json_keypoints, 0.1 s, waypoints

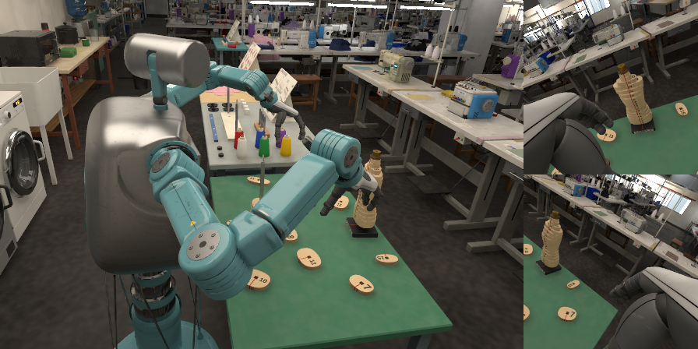R 418 -399 423, 0 31 -95, 100 0 0, 96, tips 15 -11 123, 21 103 125, 4 104 125. L 512 96 389, 3 -31 -95, -99 -10 0, 79, tips 15 0 125, 21 -94 125, 4 -94 125. Base. Camera -41 -989 866, 34 82 -46, 93 -36 4
{"right": {"points": [418.5, -435.8, 537.6, 360.4, -398.9, 423.4, 476.4, -399.1, 423.2], "thumb": [14.6, -10.9, 123.4], "index": [21.3, 103.1, 125.1], "middle": [4.2, 104.5, 125.5]}, "left": {"points": [508.6, 133.0, 502.6, 462.8, 90.7, 388.7, 561.6, 101.0, 388.5], "thumb": [15.2, 0.2, 124.6], "index": [20.9, -94.1, 125.3], "middle": [3.7, -94.2, 125.2]}, "base": [0.0, 0.0, 0.000]}

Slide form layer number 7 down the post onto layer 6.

{"right": {"points": [417.5, -438.1, 536.3, 360.0, -400.0, 422.3, 476.0, -400.8, 422.5], "thumb": [14.7, -11.5, 123.7], "index": [21.4, 103.7, 124.6], "middle": [4.3, 104.6, 125.5]}, "left": {"points": [508.6, 131.5, 502.8, 462.4, 89.8, 388.7, 561.3, 99.1, 388.6], "thumb": [15.3, 0.9, 123.7], "index": [21.0, -93.6, 125.6], "middle": [3.7, -94.0, 125.2]}, "base": [-3.0, -36.2, -0.199]}
